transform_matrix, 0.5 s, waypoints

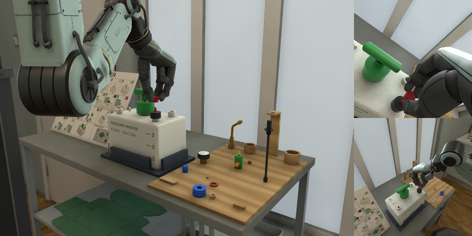R 170 429 229, 0 0 -100, 61 79 0, 14, tips 20 38 148, 31 71 150, 8 70 150, -13 51 67. Base. Camera 301 -458 385, -7 97 -24, 100 7 -1
matrix: -0.791 0.612 -0.002 0.170 0.612 0.791 -0.003 0.429 -0.001 -0.004 -1.000 0.229; gripper: 0.014; thumb: 0.020 0.038 0.148; index: 0.031 0.071 0.150; middle: 0.008 0.070 0.150; ring: -0.013 0.051 0.067
base: 0.000 0.000 0.000

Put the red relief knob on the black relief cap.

matrix: -0.793 0.610 -0.002 0.171 0.610 0.793 -0.002 0.427 0.000 -0.003 -1.000 0.215; gripper: 0.000; thumb: 0.020 0.044 0.147; index: 0.031 0.069 0.149; middle: 0.007 0.067 0.149; ring: -0.013 0.051 0.068
